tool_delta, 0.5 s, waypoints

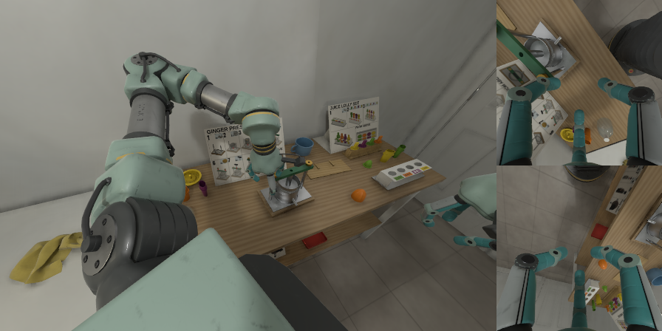R 434 344 173, 4 100 5, -20 -4 98, 42, tips 0 -29 147, 25 14 147, -24 15 146. L 66 403 356, 17 98 11, 16 8 -98, 66, tips 0 41 147, 35 -20 146, -36 -21 146. Base. Head 48 43. Camera 694, 0 69 73, 100 0 0

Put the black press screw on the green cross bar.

R500500500500500500501t500500500i500500500m499500500 L399437513502495428499t500500500i500500500m500500500 B500500500
